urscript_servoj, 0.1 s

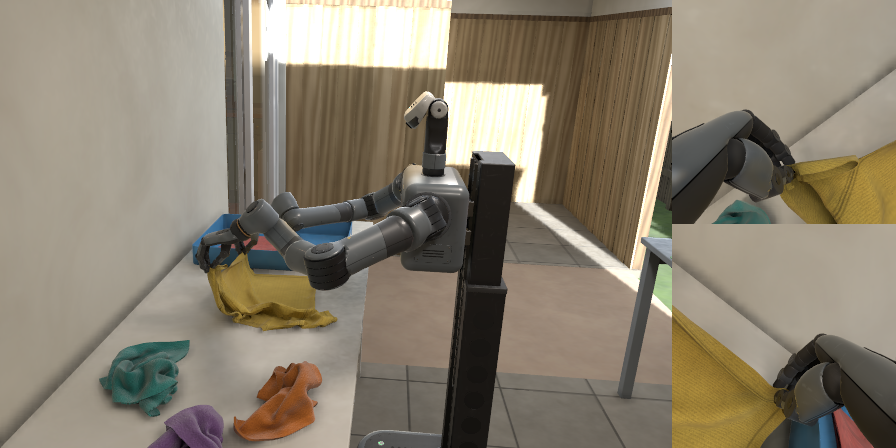R joints 29 54 -39 107 21 -60 55, 654 -232 900, 21 0 -98, 98 -1 21, 0, tips 17 44 121, 24 58 124, 6 57 124, -13 52 121. L joints 59 55 -63 110 28 -69 75, 662 108 978, 23 0 -97, -97 0 -23, 0, tips 17 -45 121, 24 -57 124, 6 -56 123, -13 -52 121. Torso joints 629. Base. Camera 187 1628 1605, 8 -95 -30, -100 -9 3
servoj([0.5020, 0.9390, -0.6749, 1.8716, 0.3740, -1.0503, 0.9563]) # right
rq_move(255) # right
set_thumb([0.017, 0.044, 0.121]) # right
set_index([0.024, 0.058, 0.124]) # right
set_middle([0.006, 0.057, 0.124]) # right
set_ring([-0.013, 0.052, 0.121]) # right
servoj([1.0231, 0.9548, -1.1060, 1.9112, 0.4853, -1.2096, 1.3058]) # left
rq_move(255) # left
set_thumb([0.017, -0.045, 0.121]) # left
set_index([0.024, -0.057, 0.124]) # left
set_middle([0.006, -0.056, 0.123]) # left
set_ring([-0.013, -0.052, 0.121]) # left
set_torso([0.629])
set_base([0.000, 0.000, 0.0000])

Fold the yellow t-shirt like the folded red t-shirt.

servoj([0.5258, 0.8986, -0.6962, 1.7873, 0.3593, -1.0070, 0.9424]) # right
set_thumb([0.021, 0.069, 0.108]) # right
set_index([0.023, 0.039, 0.116]) # right
set_middle([0.006, 0.048, 0.120]) # right
servoj([1.0152, 0.9159, -1.1240, 1.8299, 0.4505, -1.1569, 1.2990]) # left
set_thumb([0.022, -0.069, 0.108]) # left
set_index([0.022, -0.039, 0.116]) # left
set_middle([0.006, -0.049, 0.120]) # left
set_base([0.000, 0.000, -0.0002])
